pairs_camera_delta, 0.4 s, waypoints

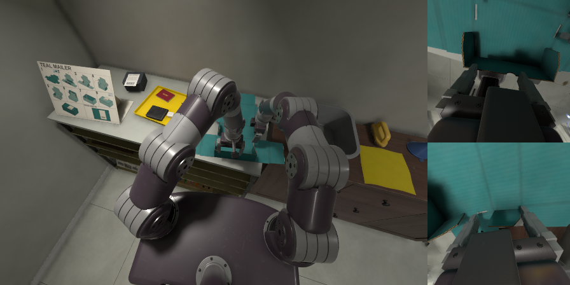R 225 -55 924, -2 42 91, 14 -90 42, 94. L 78 41 831, 0 50 86, 99 11 -7, 92. Base. Head 9 59. Camera 1671, 0 -52 -86

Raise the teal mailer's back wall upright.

R: position x=-6 y=+26 z=-47 rotation rx=-8.2 ry=-0.9 rz=+0.5 grip=-1 | L: position x=+0 y=+7 z=+9 rotation rx=-0.2 ry=-0.2 rz=+0.1 grip=+1 | base forward=+0 left=+0 turn_left=+0.0
